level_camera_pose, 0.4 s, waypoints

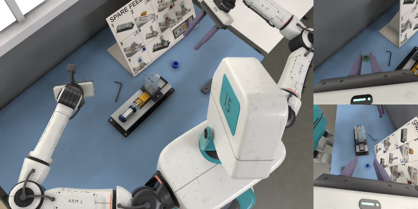R 179 978 680, -55 76 -34, -53 0 85, 62. L -256 1047 518, -10 79 60, 99 0 17, 28. Base. Camera 1197, 4 92 38, 100 -4 0
R545745420445576466447500585062 L436762379490579560599500517028 B500500500

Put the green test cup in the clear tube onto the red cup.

L470750381494579561599500510000
